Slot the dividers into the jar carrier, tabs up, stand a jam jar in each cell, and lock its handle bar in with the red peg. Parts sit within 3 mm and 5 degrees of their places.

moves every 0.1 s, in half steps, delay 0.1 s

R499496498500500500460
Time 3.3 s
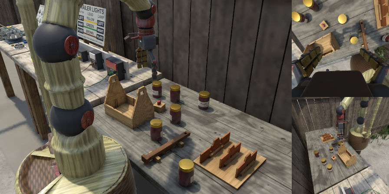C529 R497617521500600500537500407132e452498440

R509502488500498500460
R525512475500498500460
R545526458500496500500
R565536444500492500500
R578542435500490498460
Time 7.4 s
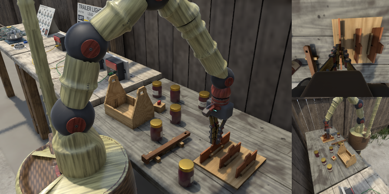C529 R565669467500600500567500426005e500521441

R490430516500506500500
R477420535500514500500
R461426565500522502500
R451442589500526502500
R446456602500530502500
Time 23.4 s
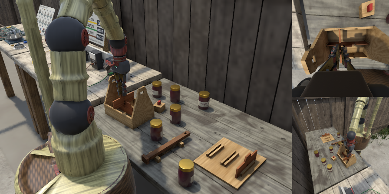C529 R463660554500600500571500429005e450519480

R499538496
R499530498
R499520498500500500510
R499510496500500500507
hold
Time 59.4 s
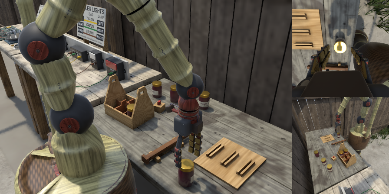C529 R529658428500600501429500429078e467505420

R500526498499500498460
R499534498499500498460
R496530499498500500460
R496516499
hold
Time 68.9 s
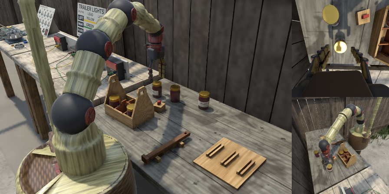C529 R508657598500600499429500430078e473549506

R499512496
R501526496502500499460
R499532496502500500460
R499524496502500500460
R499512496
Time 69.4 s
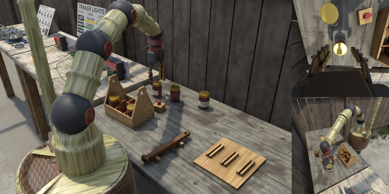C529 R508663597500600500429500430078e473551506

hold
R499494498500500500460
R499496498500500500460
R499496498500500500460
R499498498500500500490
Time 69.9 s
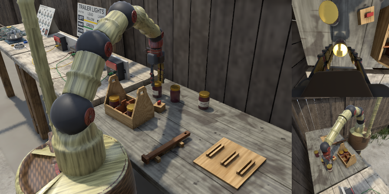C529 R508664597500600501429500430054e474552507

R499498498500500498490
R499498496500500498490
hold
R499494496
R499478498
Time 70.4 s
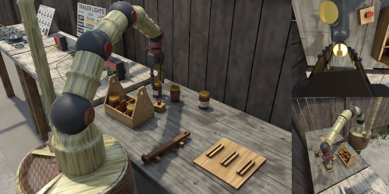C529 R508664597500600501429501430053e474552507

R493458494
R470434480
R442426461
R415432444
R401446434
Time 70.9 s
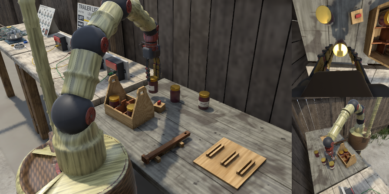C529 R500653592501600501429502430053e469541501

R396458429498498501500
R398464428
R401470426
R407476426
R427482437
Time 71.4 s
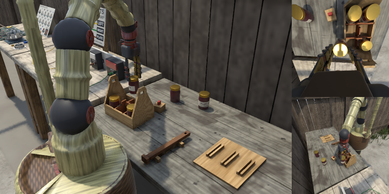C529 R474644573501600501430502429053e455522485

R450490453
R475494475
hold
hold
hold
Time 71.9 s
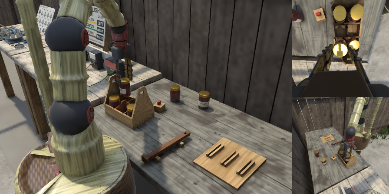C529 R465643566500600500430501429053e449517478

hold
R495492495
hold
hold
hold
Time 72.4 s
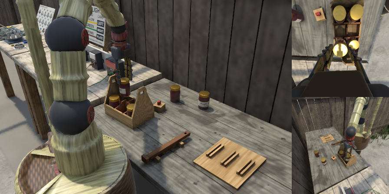C529 R464642565501600501430501429053e449516477

R494514501
R487536503
R489554501500500502500
R496558501
R499552496
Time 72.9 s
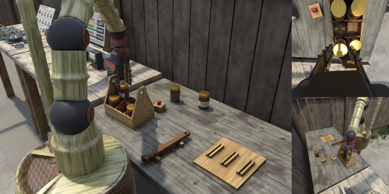C529 R463652566500600500430500429053e449520481

R499544494
R499530496
R499520498500500498510
R499508498500500498507
hold
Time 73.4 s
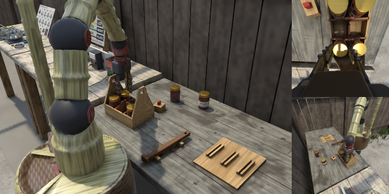C529 R463662566500600500430500429053e450525486

hold
R499498498
hold
hold
hold
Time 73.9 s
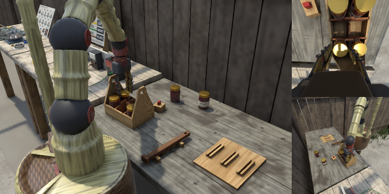C529 R463662566500600500430500429060e450525487

hold
hold
R500498498
hold
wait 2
R499474498
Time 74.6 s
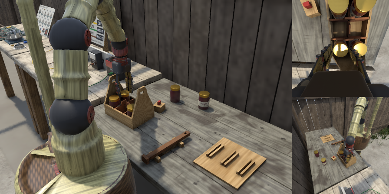C529 R463663567500600500430500429060e450526487

R505454497502500500518
R544456507502500500500
R589478516
R619492525
R627494527
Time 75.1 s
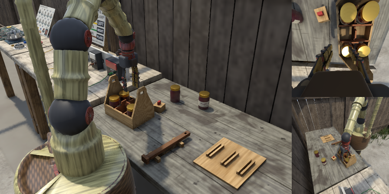C529 R479656570499600500430500429061e458526487

R628490525
R624486522
R624486522
R626490525
R626494525500502498500
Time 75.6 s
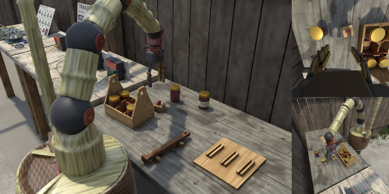C529 R510654577499600500430499429078e471533491

R616502522
R587512515
R551522509
R520514503
hold
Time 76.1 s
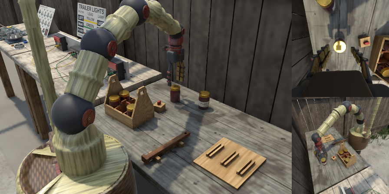C529 R534658582499600500429499430078e485546497

hold
hold
R500510498500500498500
R500524498500500498460
R499532496500500498460
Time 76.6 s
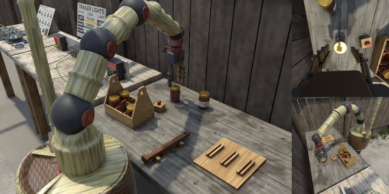C529 R534659582500600500429500430078e485547497

R499526496500500498460
R499512496
R497500497500500500500
R497494497500500500460
R499496498500500500460
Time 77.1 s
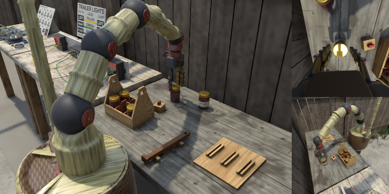C529 R534665582501600500429501430060e486549499

R499496498500500500460
R499496496500500500460
R499496496500500500490
R499496496500500500490
R499496496500500500490
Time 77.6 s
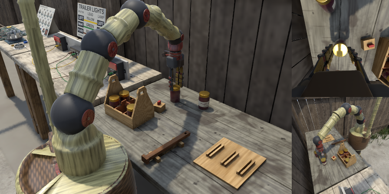C529 R534664582501600500429501430053e486549499

hold
hold
R499478498
R493458496
R470436488
R438432474
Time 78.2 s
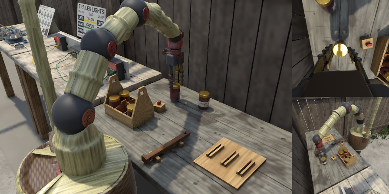C529 R533660581501600500429500430053e485547498

R410440465
R393454459
R387466458
R389468456
R390470452
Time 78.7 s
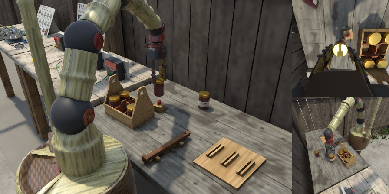C529 R507648572502600501429502430053e471529488

R391472448
R395476443500498502500
R403478441
R427486447
R452490461
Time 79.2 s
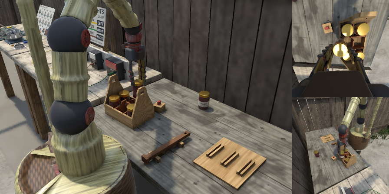C529 R479643557502600501430502429053e455514472

R477496478
hold
hold
hold
R495512495
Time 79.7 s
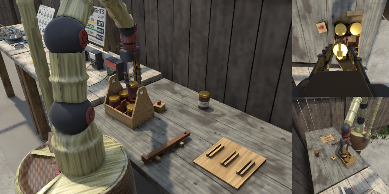C529 R476643555501600500430500429053e453514471

R493534494500500500500
R495554495
R498558500
R500554498500500500500
R499544496
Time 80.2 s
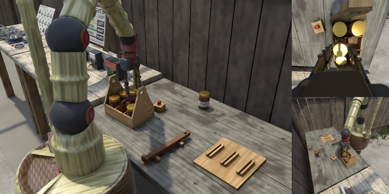C529 R476657554500600499430500429053e455519477

R499530496
R497520495500500500510
R499508498500500500507
hold
hold
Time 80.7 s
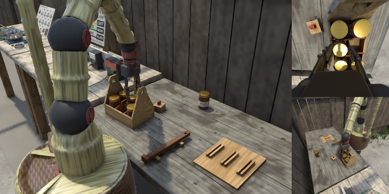C529 R475662554500600499430500429053e456522480

hold
hold
hold
hold
hold
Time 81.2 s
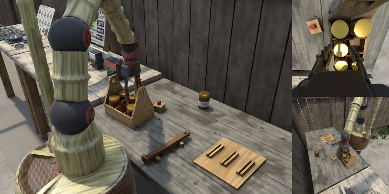C529 R476663555500600499430500429060e456522480

hold
hold
R499472498
R507452498500500500518
R545456501
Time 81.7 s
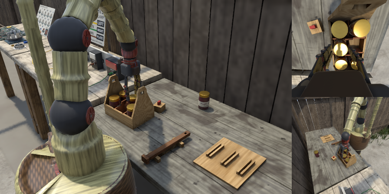C529 R476660554500600499430500429060e456521479

R586476501
R616486504500500500500
R626484506
R627484505
R625482502
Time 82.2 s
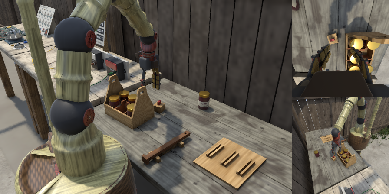C529 R502654556500600499430499429078e466522479

R625482502
R627480505
R627482505
R627484505
R625486504
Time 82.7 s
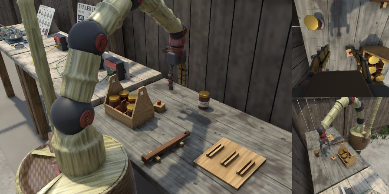C529 R540650558500600499430499429078e486531482

R625490504
R620506505
R608524504
R572538501
R533540498
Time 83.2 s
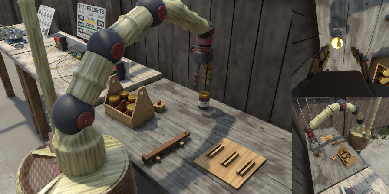C529 R568653559499600499430499429078e500545486

R507524498
hold
hold
hold
R500512498502502500500
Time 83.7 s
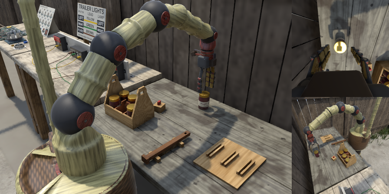C529 R570657559500600499430500429078e503549487

R500526498502502500460
R499532496502500500460
R499526498502500500460
R497514495500500500500
hold
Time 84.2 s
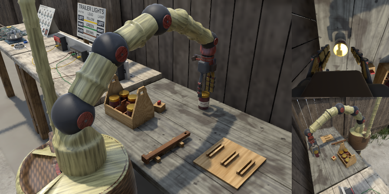C529 R571664559500600500429500430078e505552488

R497496497500500500460
R497496497500500500460
R499496498500500500460
R499496498500500500460
R499496496500500500490
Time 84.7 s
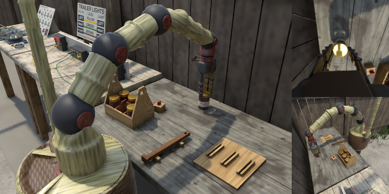C529 R570665559500600500429500429054e505553488

R499496496502500500490
R499496496502500500490
hold
R499494498
R499478498
R494456499
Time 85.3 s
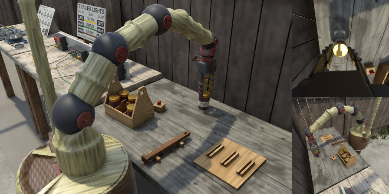C529 R570665559499600500429500429053e505552487

R470432497500500498500
R436422490
R406426489
R389436489
R384446488
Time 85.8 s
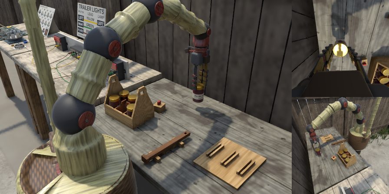C529 R559650558501600501429501429053e495538483

R383448490
R383448490
R381448489
R382448487
R380448487
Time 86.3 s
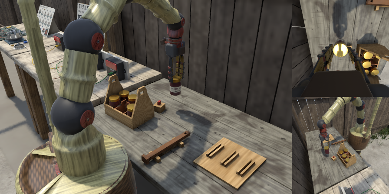C529 R525636555501600501429501429053e473518473

R380452487
R378460486
R377470482
R373480479
R375498473
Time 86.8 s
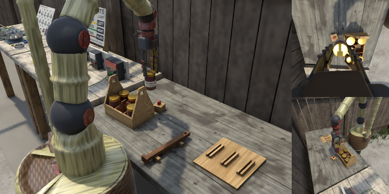C529 R496628552501600501429501429053e459510465

R382518469
R396544464
R415560462
R442560467
R468546478
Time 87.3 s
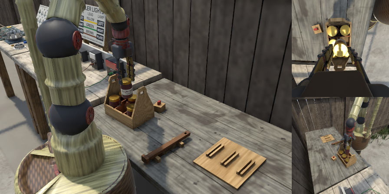C529 R467636544501600501429501429053e448507459

R487524486
hold
hold
R497494497
hold
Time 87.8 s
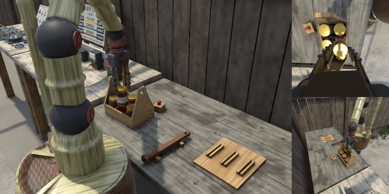C529 R463643541500600500429500429053e447508460

hold
R500516498
R500536500
R500554500
R498556500500502500500
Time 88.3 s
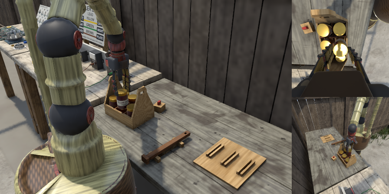C529 R463649542500600500429500429053e448510463

R499554496
R499544496500500500500
R499530496
R499520496500500500510
R499510496500500500507
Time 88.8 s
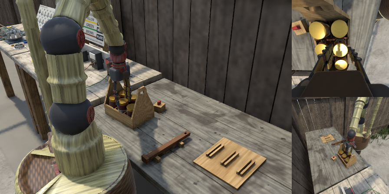C529 R463662542500600499429499430053e449516471

R499500498
hold
hold
hold
hold
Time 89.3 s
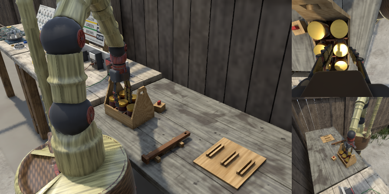C529 R463663542500600499429499430060e450517472

hold
R499472496
R496452491502498500496
R484452457502486500500
R474468415500470500500
R489484388500458500500
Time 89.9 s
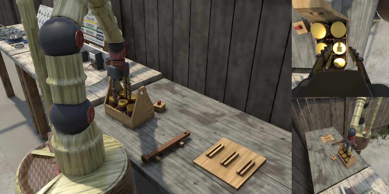C529 R462656538499600500432500427060e448512465

R514496376498450500500
R535508377498444500500
R546514382498440500500
R549516384498438500500
R551516387498436500500
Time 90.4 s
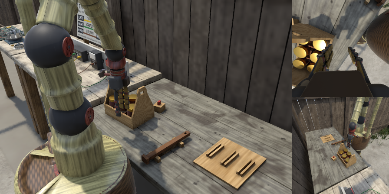C529 R466656508500600501472501404056e448506445

R549516386497436497500
R551516387497438497500
R551518385499438498500
R554518383499440498500
R553522385499446498500
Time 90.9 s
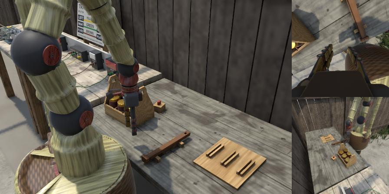C529 R479662478499600501530501405056e449504431

R549526393497454497500
R536532420497466495500
R520534451497478495500
R508522477
R504506491
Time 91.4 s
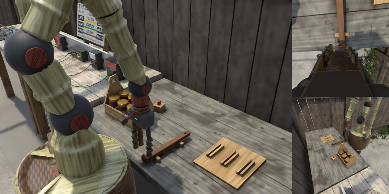C529 R490670455499600502563502422056e455506428

hold
R499498496498500500500
hold
hold
hold
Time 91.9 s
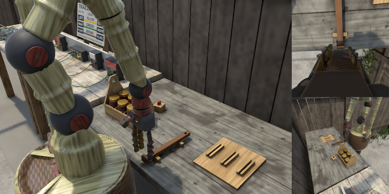C529 R491671454500600500564500423056e456507429

hold
R500518498
R502540499500498500460
R502548499500498500460
R500542498500500498460
